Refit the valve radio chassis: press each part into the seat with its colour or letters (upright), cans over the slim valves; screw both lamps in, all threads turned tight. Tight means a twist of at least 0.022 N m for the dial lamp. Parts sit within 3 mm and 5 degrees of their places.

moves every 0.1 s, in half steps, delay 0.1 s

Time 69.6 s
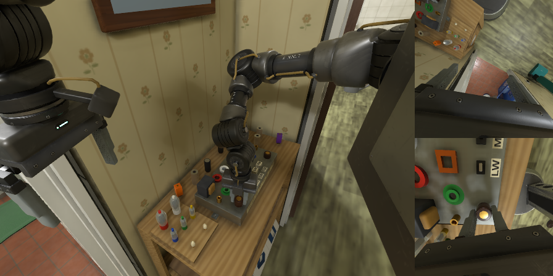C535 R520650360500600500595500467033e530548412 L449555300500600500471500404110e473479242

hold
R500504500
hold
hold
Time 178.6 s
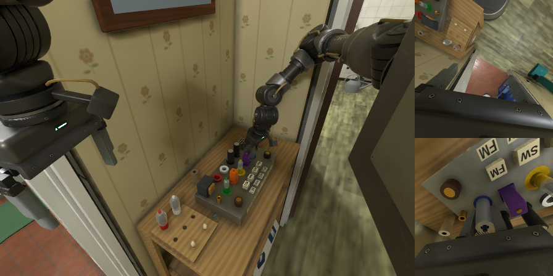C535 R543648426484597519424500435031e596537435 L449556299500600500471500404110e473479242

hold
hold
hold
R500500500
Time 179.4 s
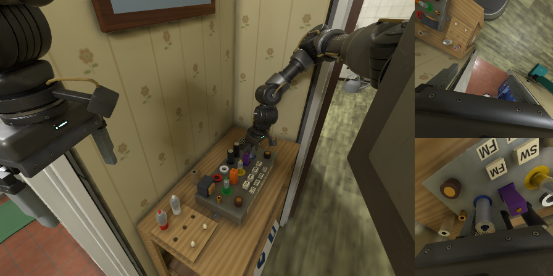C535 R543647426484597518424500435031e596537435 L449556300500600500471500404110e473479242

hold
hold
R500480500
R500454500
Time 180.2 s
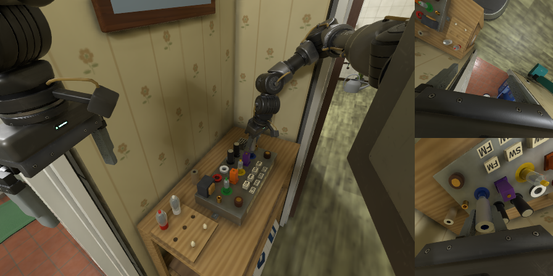C535 R543634426483597518425499434031e602532434 L449555300500600500471500404110e473479243

R464466451500470500500
R450482432499460499500
R446492422499456499500e427502506
R446494422500456500500e423504502
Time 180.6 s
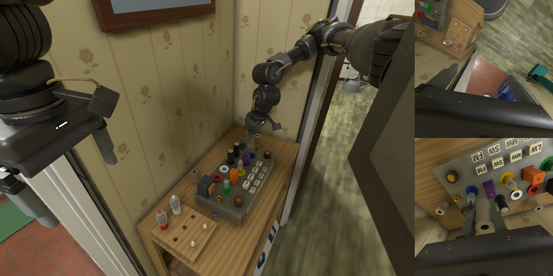C535 R537625417481597515439500421031e598532435 L449555300500600500471500404110e473479243

R454500434500462500500
R467508446500470500500
R480514469500482500500
R492516485500490500500
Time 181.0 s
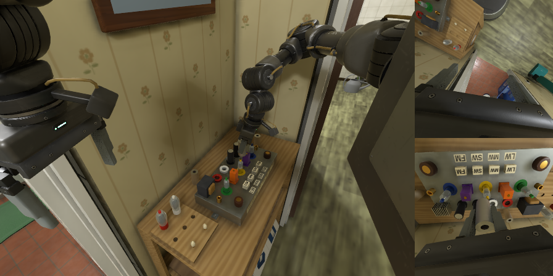C535 R527625403478597509463500407031e583533435 L449556299500600500471500404110e473479243

R497512497
hold
hold
hold
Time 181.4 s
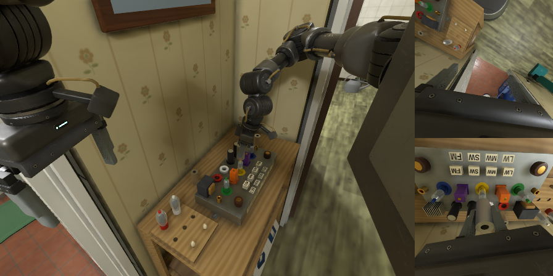C535 R526628401478597508467500406031e581535435 L449556300500600500471500404110e473479243

hold
R501514499
R501530499
R501548499
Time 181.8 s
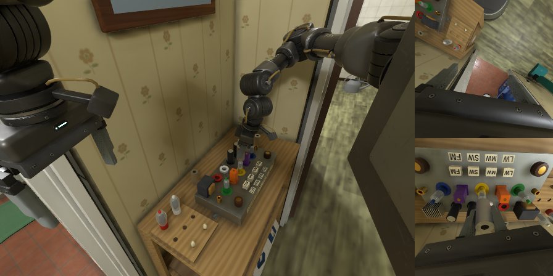C535 R526629401478597508467500406031e581535435 L449555299500600500471500404110e473479242

R500558500
R501556501
R501546501
R500532500499498501500
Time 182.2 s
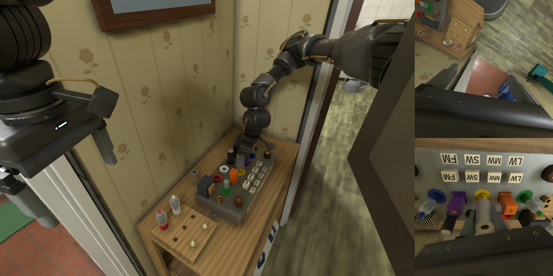C535 R526641401478597508467501406031e579540434 L449556299500600500471500404110e473479242

R501520499
R501512499500500500500
R500508500
R499506499
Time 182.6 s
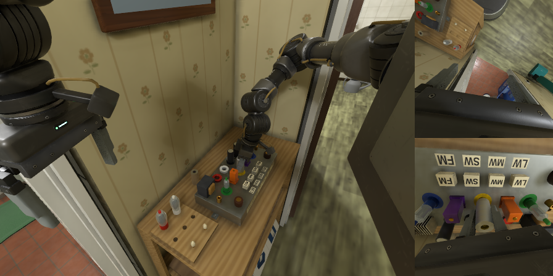C535 R526645401477597508467500405031e579543433 L449555299500600500471500404110e473479242

R499506499
R500506500
R500506500
R501508499
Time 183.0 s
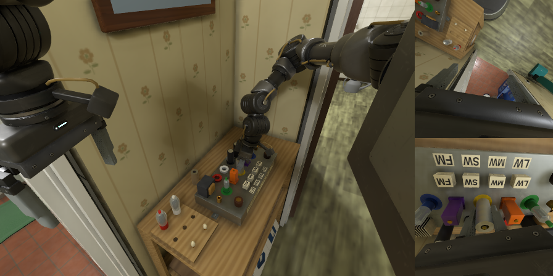C535 R526646401478597508467500405031e579544433 L449556299500600500471500404110e473479242

R501510499
hold
hold
hold
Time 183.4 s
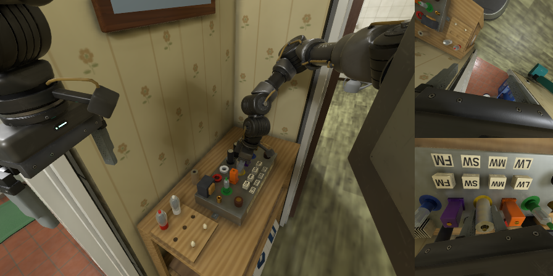C535 R526647401477597508467500405031e579544433 L449555299500600500471500404110e473479243

R500512500e492500500
R500518500
R500524500
R500530500
hold
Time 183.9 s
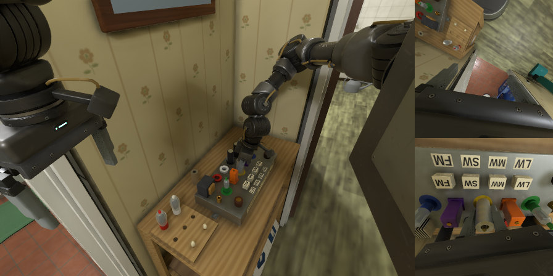C535 R526647401477597509467501406031e578544433 L449555299500600500471500404110e473479243

R501530499
hold
hold
R501512499
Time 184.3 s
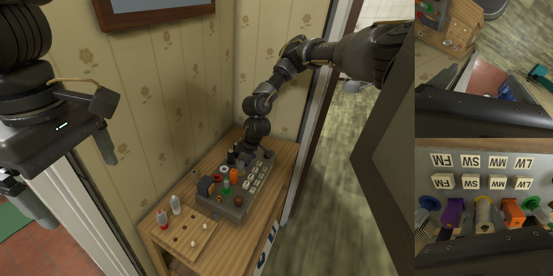C535 R526648401476597509467500406031e578544433 L450555299500600500471500404110e473479243

R501500499
R501496499
hold
hold
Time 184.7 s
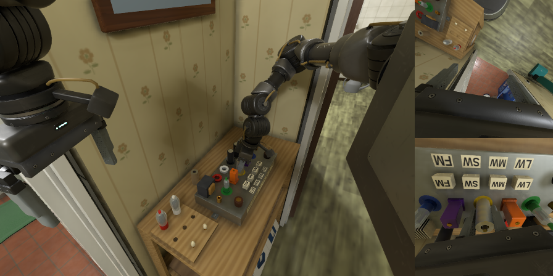C535 R526648401477597508467500405031e579544433 L449556300500600500471500404110e473479242

hold
R499496499499500499510
R499498499499500499508
hold
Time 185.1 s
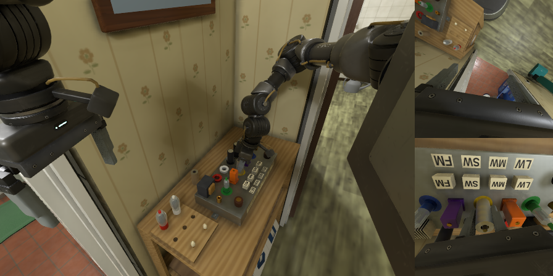C535 R526648401477597508467500405035e578544433 L449555300500600500471500404110e473479242

hold
hold
hold
R501476501
R501450501
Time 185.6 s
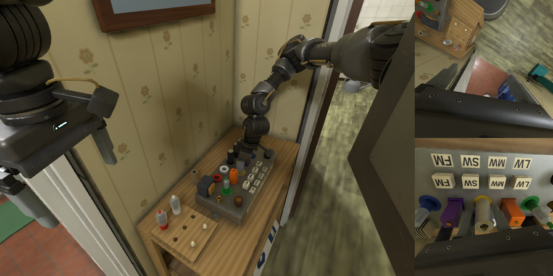C535 R526647401478597507467500405039e578544433 L449555299500600500471500404110e473479243

R503426503500504500500
R508420512500510497506
R521434535497518494500
R535456563498524491500
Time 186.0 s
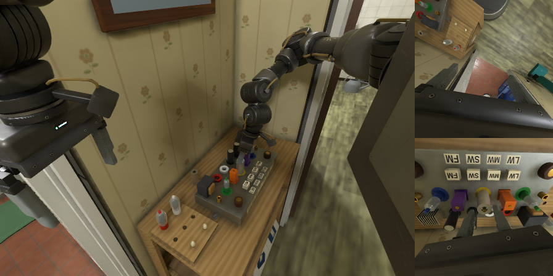C535 R527634402478597508464500407039e582537435 L449555299500600500471500404110e473479243

R548478586498528491500
R551494596495530491500
R553506598495532491500
R553510595495532491500
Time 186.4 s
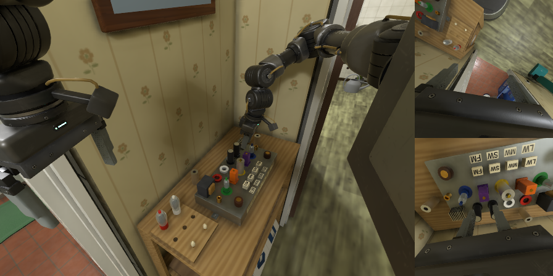C535 R535628418486599509447500415042e595532435 L449556299500600500471500404110e473479243

R552512593496532493500
R551512596495532494500
R551516596493530493500
R552520593493530493500
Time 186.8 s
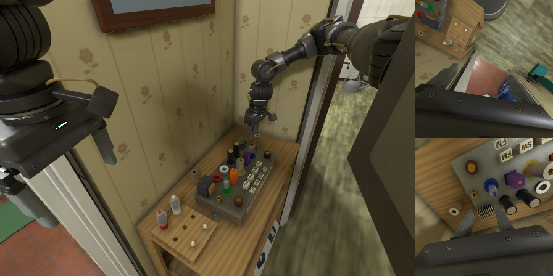C535 R546630438493599507429500429045e604531434 L449556299500600500471500404110e473479242

R546530585495530494500
R540540574495528497500
R531548555495524497500e468512507
R519548536496520496500
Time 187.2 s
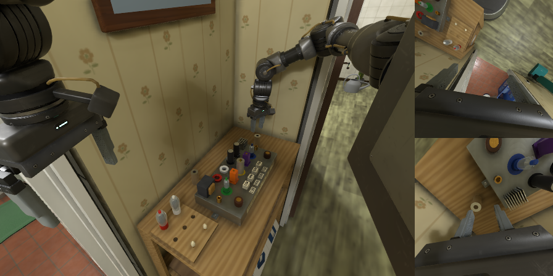C535 R556637456498600502416499446045e603532434 L449555300500600500471500404110e473479242

R506538519499514499500
R505528503499508499500
R503514500
hold
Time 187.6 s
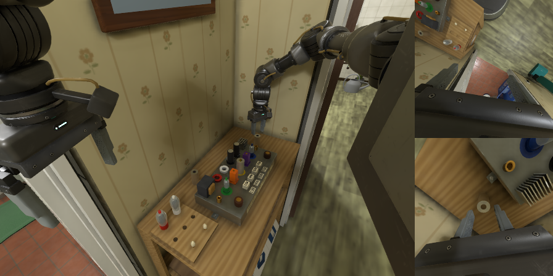C535 R558645461500600500411500455045e597535435 L449556300500600500471500404110e473479242

hold
hold
R499520499
R500542497500502500500
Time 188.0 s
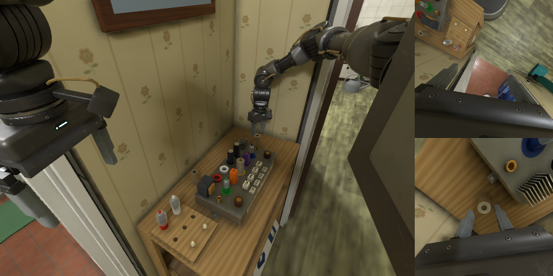C535 R559646461500600500410500456045e597535435 L449555299500600500471500404110e473479243

R500552497
R500548500
R500536500
R501524499
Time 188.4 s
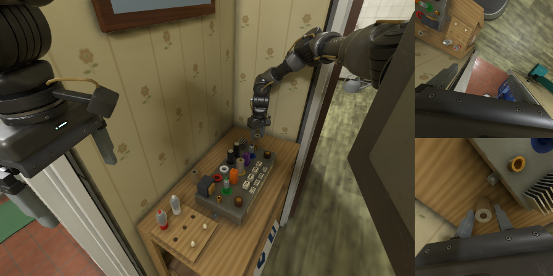C535 R558655461500600500410500457045e592540434 L449556300500600500471500404110e473479242

R501512499
hold
hold
R500500500500500500460
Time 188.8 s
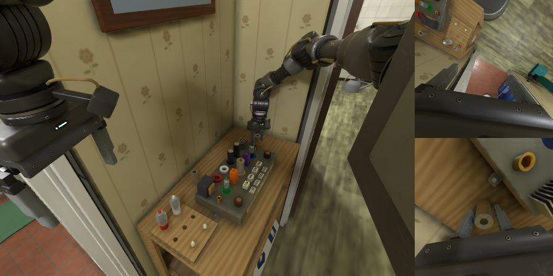C535 R559659461500600500410500457045e590542434 L449555299500600500471500404110e473479242

R500500500500500500460
R499500499500500500460
R500500497500500500460
R501500499500500500468
hold
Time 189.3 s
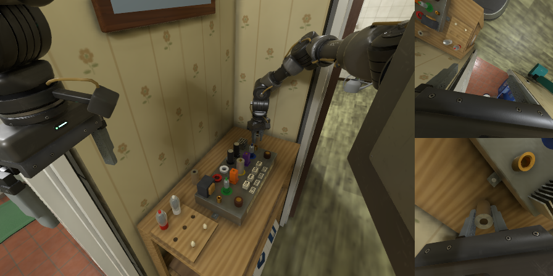C535 R559659461500600500410500457032e590542434 L449556299500600500471500404110e473479242

hold
R500500500
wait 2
R499480499500494500500
R497456494500486500500
R491430481500474500500
